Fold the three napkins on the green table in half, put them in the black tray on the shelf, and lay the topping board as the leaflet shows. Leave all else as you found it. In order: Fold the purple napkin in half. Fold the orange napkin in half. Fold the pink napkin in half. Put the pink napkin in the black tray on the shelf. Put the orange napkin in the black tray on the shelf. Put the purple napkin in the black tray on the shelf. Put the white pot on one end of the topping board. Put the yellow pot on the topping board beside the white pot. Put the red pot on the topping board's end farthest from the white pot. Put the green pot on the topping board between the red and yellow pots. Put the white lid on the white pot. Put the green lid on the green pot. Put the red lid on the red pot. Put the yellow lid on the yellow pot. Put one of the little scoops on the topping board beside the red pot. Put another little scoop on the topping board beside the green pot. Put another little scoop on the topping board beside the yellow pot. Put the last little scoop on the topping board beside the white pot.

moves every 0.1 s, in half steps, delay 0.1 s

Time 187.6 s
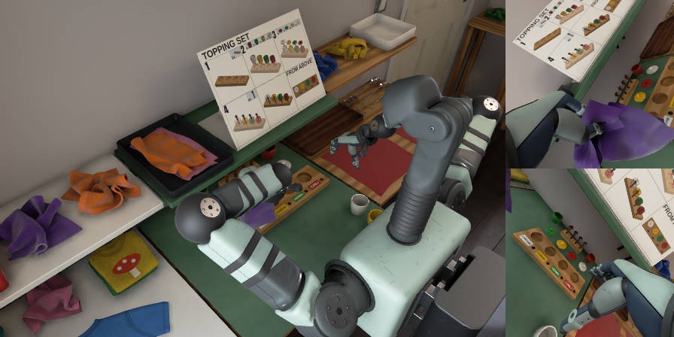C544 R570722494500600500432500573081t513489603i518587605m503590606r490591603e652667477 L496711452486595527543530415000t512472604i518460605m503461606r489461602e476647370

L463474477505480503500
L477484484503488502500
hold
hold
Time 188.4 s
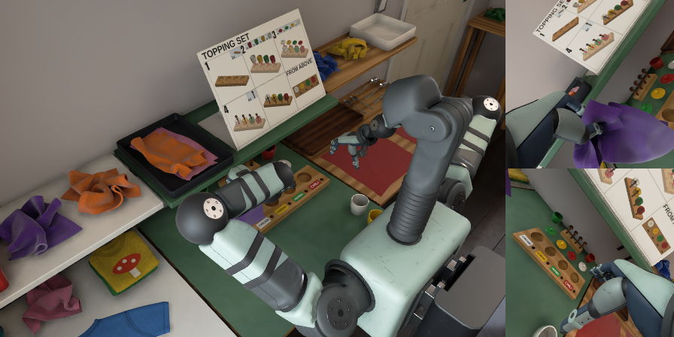C544 R570722494500600500432500573081t513489603i518587605m503590606r490591603e652667477 L490707449481594528551534421000t512472604i518460605m503461606r489461602e477643367

hold
hold
hold
L499496494502498501500
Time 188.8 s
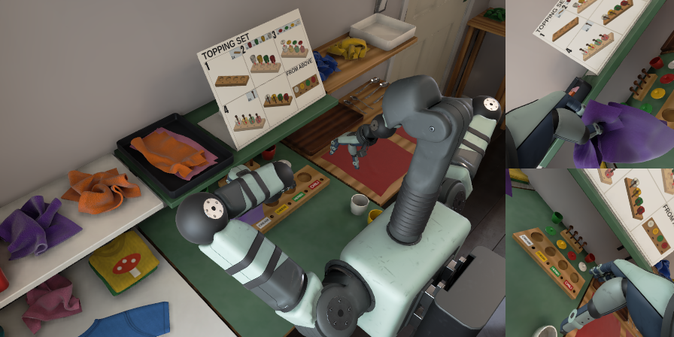C544 R570722494500600500432500573081t513489603i518587605m503590606r490591603e652667477 L490707449481594529551534421000t512472604i518460605m503461606r489461602e477643367

L492478490505494503500e517476493
L486458485508488506500e531456483
L485448483510486507500e538452480
L485448483509486508500e536456479
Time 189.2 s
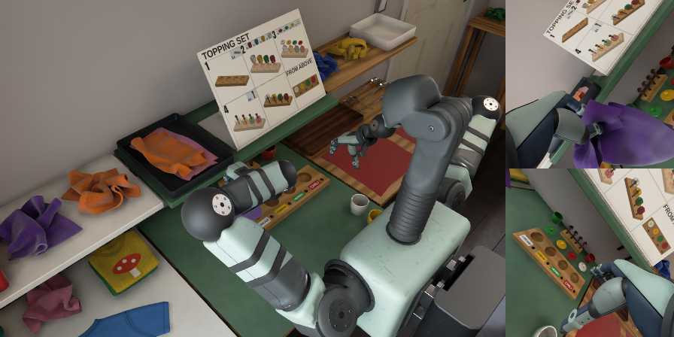C544 R570722494500600500432500573081t513489603i518587605m503590606r490591603e652667477 L487701447477592531555539426000t512472604i518460605m503461606r489461602e481638365

L483448483509488508500e530466477
L483448486510490507500
L482446488510490507500
L485444490509492508500e523476477
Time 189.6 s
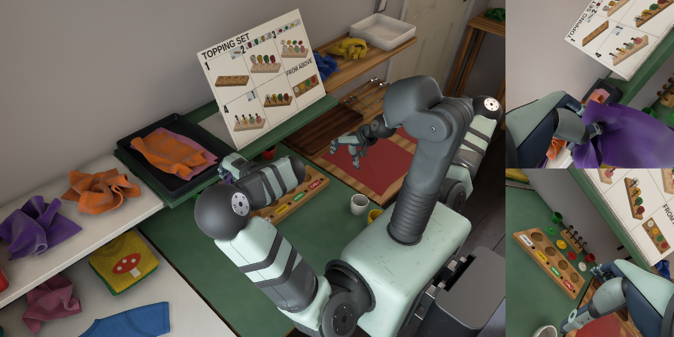C544 R570722494500600500432500573081t513489603i518587605m503590606r490591603e652667477 L484690444469588535558547434000t512472604i518460605m503461606r489461602e487631360

L488444489509494508500e528474473
L491444489509496508500e520480470
L491440492509498508500
L490438493509500508500
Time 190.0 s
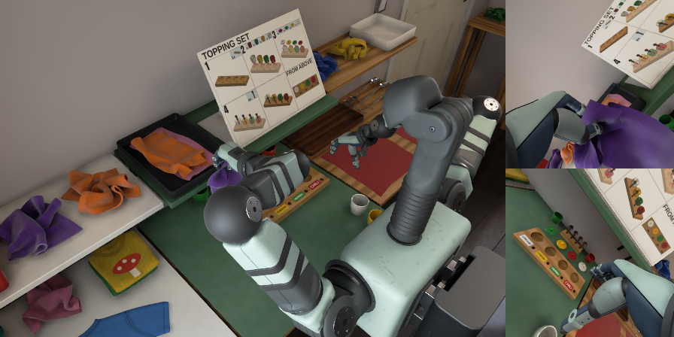C544 R570722494500600500432500573081t513489603i518587605m503590606r490591603e652667477 L481678443462584539558554439000t512472604i518460605m503461606r489461602e492626354

L488434492509500508500
L491432492510500510500e497500473
L493430493512500508500e493502478
L493432493510500507500e498500479
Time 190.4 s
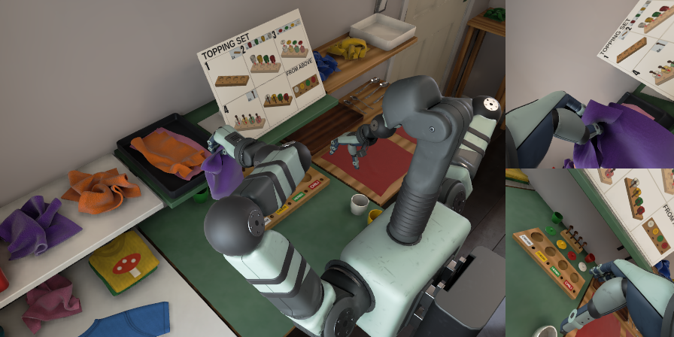C544 R570722494500600500432500573081t513489603i518587605m503590606r490591603e652667477 L479663442457578545554562443000t512472604i518460605m503461606r489461602e493625347

L493436495509500508500
L493440495509500508500
L494446498509500508500
L493456500507500507500
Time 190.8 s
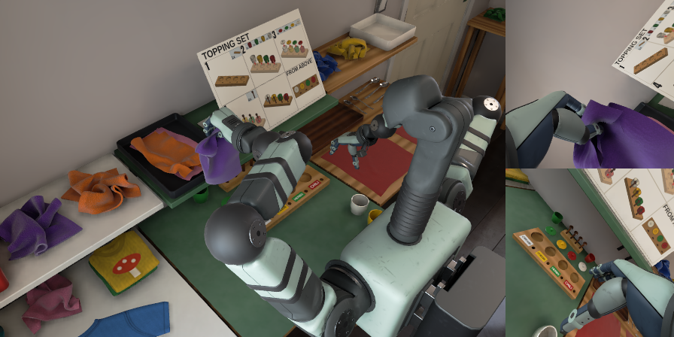C544 R570722494500600500432500573081t513489603i518587605m503590606r490591603e652667477 L477650442453573550550568447000t512472604i518460605m503461606r489461602e494624343

L486464510505500506500
L478468518507500505500
L470474530507500505500
L461478539507500505500
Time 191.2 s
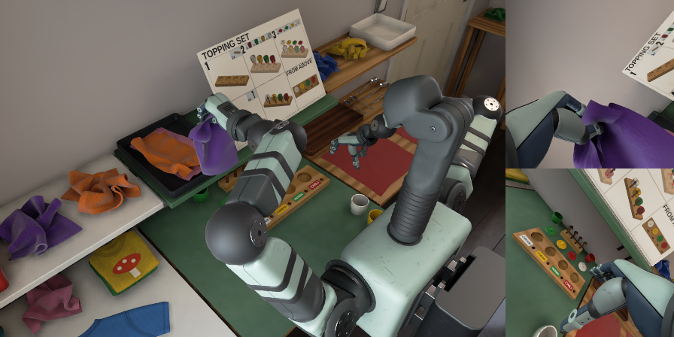C544 R570722494500600500432500573081t513489603i518587605m503590606r490591603e652667477 L474642445450569553547573450000t512472604i518460605m503461606r489461602e494624343

L458482544505500503500
L456488543504500505500
L457494541504500505500
L461496539505500503500e480518532
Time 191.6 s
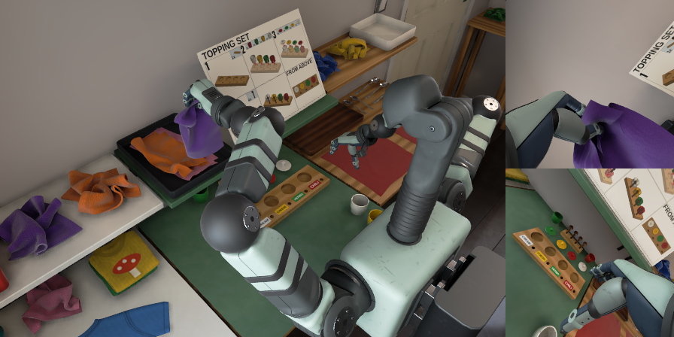C544 R570722494500600500432500573081t513489603i518587605m503590606r490591603e652667477 L464639455448566554545575452000t512472604i518460605m503461606r489461602e492626349

L462498537
L461500539503502502500
L460500540505502503500
L458500539505500503500
